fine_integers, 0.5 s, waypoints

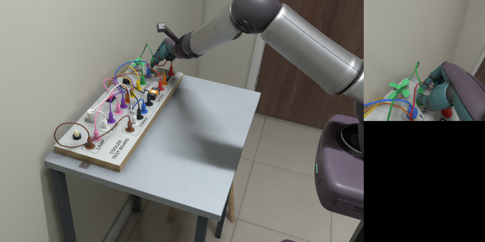R 713 -298 888, 60 5 -80, 25 -96 13, 1, tips 14 36 124, 16 58 125, 7 45 65, -10 42 58, -22 41 53. Base. Camera 288 787 1534, 22 -76 -61, -94 -32 7
71334,-29792,88840,29092,4419,9840,68,1436,3588,12438,1596,5848,12543,683,4463,6506,-1035,4188,5812,-2168,4110,5262,0,0,0

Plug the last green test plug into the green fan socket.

71277,-29786,88558,29205,4382,9755,50,1635,4898,12040,1794,4535,12150,679,4466,6464,-1035,4286,5714,-2145,4112,5236,-65,43,-2
